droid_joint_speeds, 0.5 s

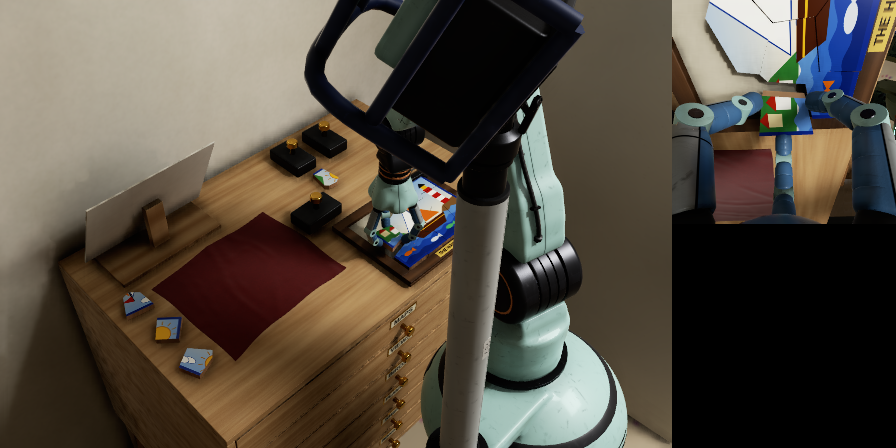R joints 15 16 134 3 25 -165, 326 -92 50, 0 0 -100, -84 54 0, 45, tips 0 -30 146, 27 15 146, -26 15 146. Torso joints 314. Base. Camera -316 697 1027, 52 -51 -69, -70 -71 0

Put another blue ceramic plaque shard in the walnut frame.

[0.01, 0.04, 0.00, 0.00, -0.04, -0.01, 0.79, 0.000, 0.000, 0.000, 0.000, 0.000, 0.000, 0.000, 0.000, 0.000, 0.000, 0.000, 0.000, 0.000]
